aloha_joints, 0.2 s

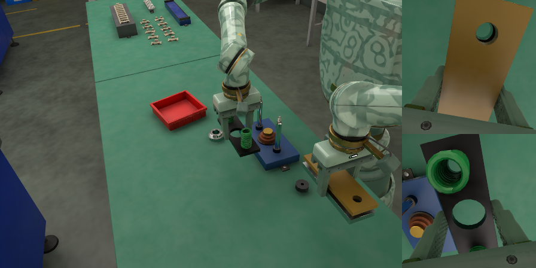R joints 95 0 -105 69 -112 90 -46, 499 40 142, -1 0 -100, 100 -3 -1, 56. L joints 102 67 -111 121 -122 90 -65, 393 311 153, -1 0 -100, 100 -3 -1, 56. Torso joints 353. Base. Camera 774 669 687, -21 -75 -62, -94 33 -8
[1.785, 1.172, -1.938, 2.106, -2.133, 1.571, -1.126, 0.51, 1.658, -0.005, -1.827, 1.204, -1.956, 1.575, -0.807, 0.51, 0.353, 0.000, 0.000, 0.000]

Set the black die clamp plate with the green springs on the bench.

[1.792, 1.174, -1.936, 2.113, -2.132, 1.581, -1.128, 0.41, 1.551, -0.032, -1.867, 1.135, -1.996, 1.483, -0.788, 0.41, 0.353, 0.000, 0.000, 0.000]
